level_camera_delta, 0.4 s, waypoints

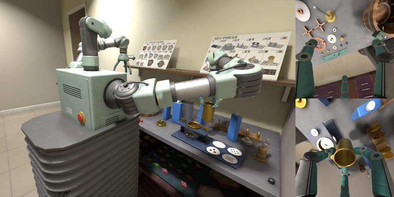R 343 223 687, 1 100 1, 97 0 -25, 50, tips 0 -34 146, 29 17 146, -28 17 146. L -200 118 1158, 0 100 0, 80 0 -60, 142, tips 0 82 147, 71 -41 147, -71 -41 147. Base. Camera 1213, 1 28 96, 100 -4 0

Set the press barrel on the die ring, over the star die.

R432494470499438501485t500521492i473484487m525486488 L500500500 B500500500
